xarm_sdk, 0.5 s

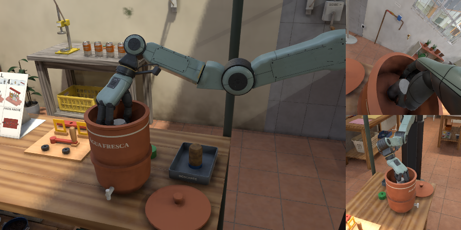R 836 -50 231, 0 -1 -100, 63 78 0, 43, tips 19 22 149, 31 84 150, 8 85 150, -13 52 68. Camera 666 775 681, -1 -89 -45, -100 2 -1
arm.set_servo_cartesian([836.1, -50.5, 231.5, -179.8, 0.3, 140.9])
arm.set_gripper_position(320)
arm.move_thumb(19.2, 22.2, 148.6)
arm.move_index(30.9, 84.3, 150.0)
arm.move_middle(7.6, 84.9, 149.9)
arm.move_ring(-13.3, 51.8, 67.7)

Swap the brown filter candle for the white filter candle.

arm.set_servo_cartesian([837.0, -50.3, 230.2, -180.2, 0.0, 125.3])
arm.set_gripper_position(208)
arm.move_thumb(20.2, 54.2, 140.6)
arm.move_index(28.6, 67.4, 145.8)
arm.move_middle(7.6, 69.9, 144.9)
arm.move_ring(-13.3, 51.9, 67.7)
